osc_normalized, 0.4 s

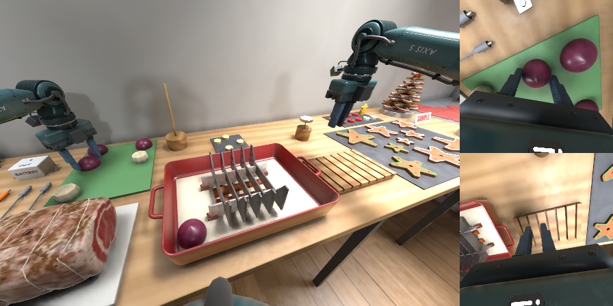R 540 -355 150, 1 1 -100, 26 -97 -1, 18. L 544 440 37, 1 -1 -100, 92 -38 1, 57. Base. Head -3 34. Camera 117 -5 339, 82 -5 -56, -5 -100 0

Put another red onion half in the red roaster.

[0.000, 0.000, 0.000, 0.000, 0.000, 0.000, 0.67, -0.004, -0.010, 0.083, 0.000, 0.000, 0.000, 0.05, 0.000, 0.000, 0.000, 0.000, 0.000]
